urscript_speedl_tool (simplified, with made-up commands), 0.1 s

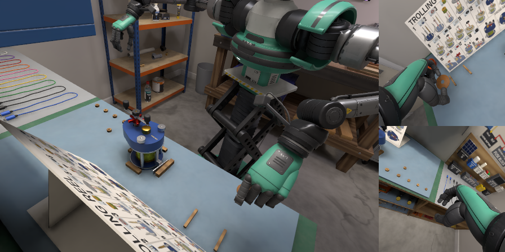R -263 283 908, -2 100 -1, -69 -2 -72, 30, tips 14 25 125, 24 69 126, 6 69 125, -10 40 66, -21 39 60. L 172 361 247, -6 100 7, 68 -1 73, 20, tips 17 -22 107, 17 -71 108, 6 -43 69, -10 -41 62, -22 -40 56. Base. Camera 525, 8 60 79, 99 -12 0

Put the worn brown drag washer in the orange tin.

right: speedl(in_tool([0.000, 0.000, 0.000, 0.00, 0.00, 0.00]), a=5)
right: rq_move(177)
right: set_thumb([0.000, 0.000, 0.000])
right: set_index([0.000, 0.000, 0.000])
right: set_middle([0.000, 0.000, 0.000])
right: set_ring([0.000, 0.000, 0.000])
right: set_little([0.000, 0.000, 0.000])
left: speedl(in_tool([0.000, 0.000, 0.000, 0.00, 0.00, 0.00]), a=5)
left: rq_move(210)
left: set_thumb([0.000, 0.000, 0.000])
left: set_index([0.000, 0.000, 0.000])
left: set_middle([0.000, 0.000, 0.000])
left: set_ring([0.000, 0.000, 0.000])
left: set_little([0.000, 0.000, 0.000])
set_base([-0.051, 0.169, -0.41])
